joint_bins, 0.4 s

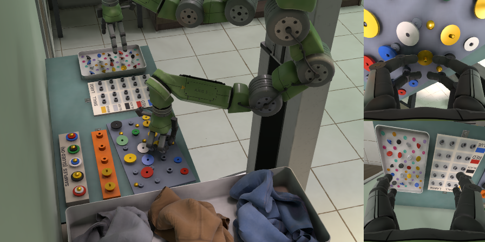R joints 35 -27 94 48 115 153 -10, 395 -418 164, 0 0 -100, 0 100 0, 126, tips 18 -74 147, 18 74 147, -18 74 147, -18 -74 147. L joints -26 -35 69 67 45 -126 115, 382 49 18, 0 0 -100, -72 -69 0, 25, tips 18 21 131, 18 -19 130, -18 -13 128, -18 13 128. Torso joints 717. Base. Camera 803 1208 1174, -30 -70 -65, -92 38 0

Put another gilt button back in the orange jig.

128 129 127 128 128 128 128 255 128 128 128 128 128 128 128 128 128 128 128 128 136 149 138 105 136 116 143 20 128 128 128 128 128 128 128 128 128 128 128 128 128 128 128 128
